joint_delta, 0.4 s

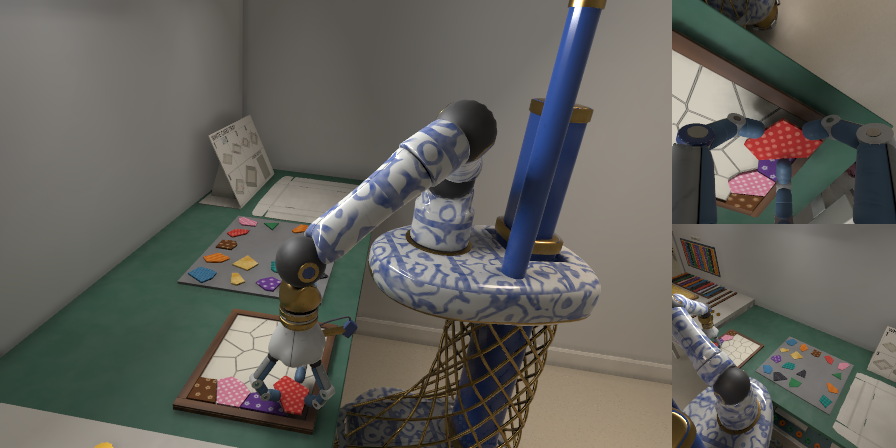R joints -74 58 -41 89 46 52 -60, 413 382 28, -2 0 -100, 25 97 0, 47, tips 0 -32 134, 26 15 133, -28 16 133. Torso joints 548. Base. Camera 458 964 594, -14 -91 -40, -99 11 9

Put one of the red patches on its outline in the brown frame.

R501498506509500491483485t500503499i496499499m506497497 B500500500
